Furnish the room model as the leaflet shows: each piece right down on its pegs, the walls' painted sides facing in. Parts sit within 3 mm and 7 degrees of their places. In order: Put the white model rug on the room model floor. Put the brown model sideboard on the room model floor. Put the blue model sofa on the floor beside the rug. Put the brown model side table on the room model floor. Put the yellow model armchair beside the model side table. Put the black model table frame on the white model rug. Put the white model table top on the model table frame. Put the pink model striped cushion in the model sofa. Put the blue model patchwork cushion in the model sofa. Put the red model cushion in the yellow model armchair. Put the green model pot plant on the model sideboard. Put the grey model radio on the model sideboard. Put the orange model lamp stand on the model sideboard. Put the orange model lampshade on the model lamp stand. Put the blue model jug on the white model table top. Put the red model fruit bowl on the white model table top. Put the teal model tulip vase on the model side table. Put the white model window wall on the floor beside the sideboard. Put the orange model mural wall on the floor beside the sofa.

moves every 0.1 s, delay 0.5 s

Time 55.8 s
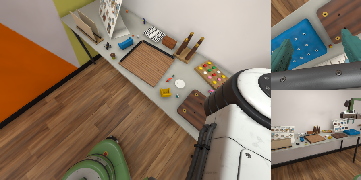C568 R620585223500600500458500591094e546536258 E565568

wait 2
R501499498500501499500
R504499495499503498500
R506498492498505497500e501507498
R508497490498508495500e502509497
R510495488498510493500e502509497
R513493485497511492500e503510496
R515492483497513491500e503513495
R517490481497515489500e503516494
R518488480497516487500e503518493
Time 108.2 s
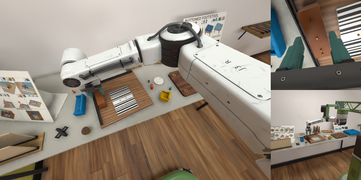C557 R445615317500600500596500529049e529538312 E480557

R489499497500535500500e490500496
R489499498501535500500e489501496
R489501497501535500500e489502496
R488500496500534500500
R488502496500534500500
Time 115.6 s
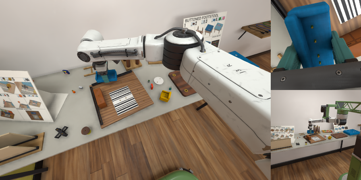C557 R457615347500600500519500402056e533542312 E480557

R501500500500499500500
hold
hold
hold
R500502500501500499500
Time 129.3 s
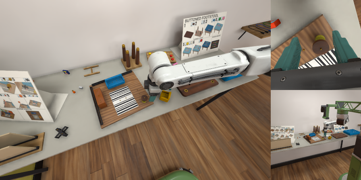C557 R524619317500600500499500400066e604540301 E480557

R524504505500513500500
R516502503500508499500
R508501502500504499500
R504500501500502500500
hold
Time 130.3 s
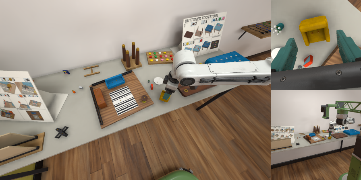C557 R548621323500600500457500410077e623540286 E480557

R500521501501496499500
R500524500
R500520499500500500500
R500513500
R501506500
R500502500
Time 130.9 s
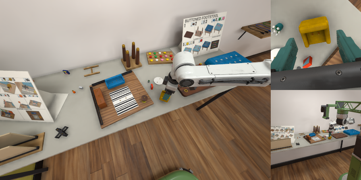C557 R548623323500600500460500408077e622542286 E480557

hold
R500499500500500500476
hold
hold
hold
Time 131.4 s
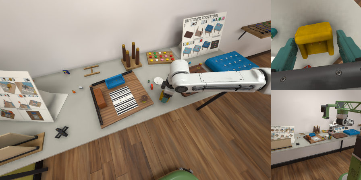C557 R548632323500600500461501408077e621548286 E480557

hold
hold
hold
hold
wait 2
R499493500500499500490e500492503
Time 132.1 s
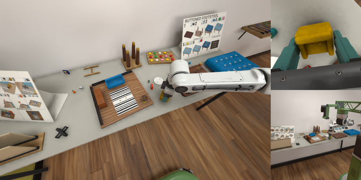C557 R548632323500600500461501408061e621548286 E480557

R496486501500496500500
R488482505500490500500
R480482509500486500500
R473482513500483500500
R471484514500482500500
R469486514500483500500
R468487514500483500500
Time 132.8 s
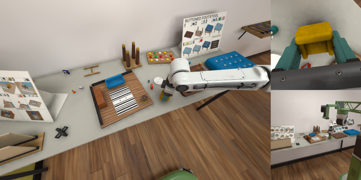C557 R547629323500600501464501407059e621545287 E480557

R468489513500483500500
R468492511500483500500e470492519
R467498508500483500500
R467502505500483500500
R468507500500483500500
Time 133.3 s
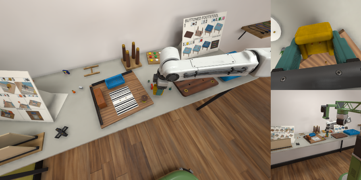C557 R533621329500600500493500400059e610539298 E480557

R471510497500484501500
R478509495500487501500
R486506495501491500500
R493503497501495500500
R497501498500498500500
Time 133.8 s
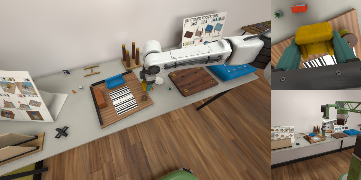C557 R516618334501600500525500403059e594537307 E480557

hold
hold
hold
R500502500
R500505500e497501501
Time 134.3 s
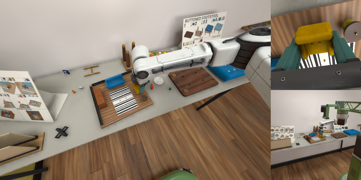C557 R506622333500600501544501410059e585540310 E480557

R500507500e497501501
R500506500
R500506500
R500506500
R500505500
R500504499
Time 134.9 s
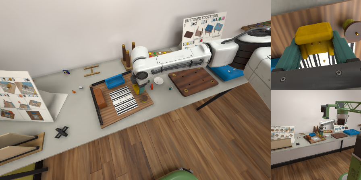C557 R505624332500600500545500410059e585540311 E480557

R500503499
hold
hold
R500501500499499500510
hold
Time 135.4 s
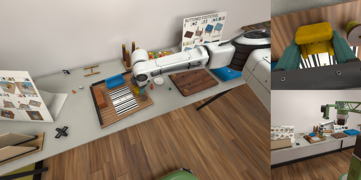C557 R505627333500600500545500410059e584542310 E480557

R500501500500500500500
hold
hold
hold
R500496500
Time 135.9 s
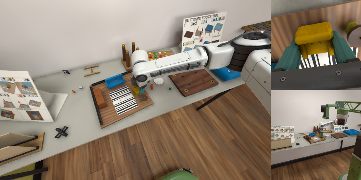C557 R505627333500600500545500411059e584542310 E480557

R500491500
R500485500
R500479499
R500478500
R500483500
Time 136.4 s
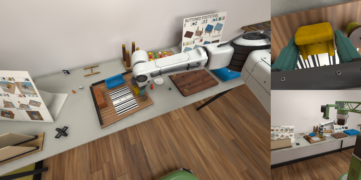C557 R505628332500600500545500411069e584542310 E480557

R500490500
hold
hold
hold
R493499495499499501512e495497502
